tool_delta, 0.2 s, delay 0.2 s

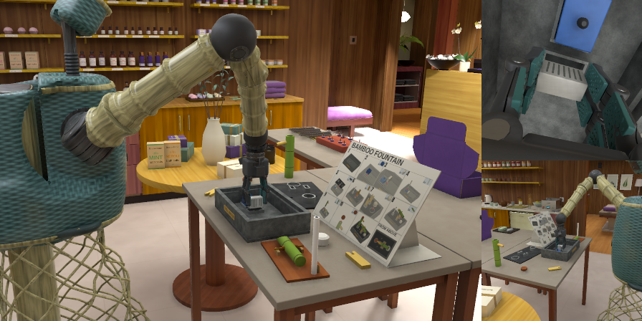R 52 542 1517, 0 100 -1, 94 0 35, 49. Base. Camera 606, 0 26 97, 100 0 0

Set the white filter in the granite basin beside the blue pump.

R501501503500500500497 B500500500
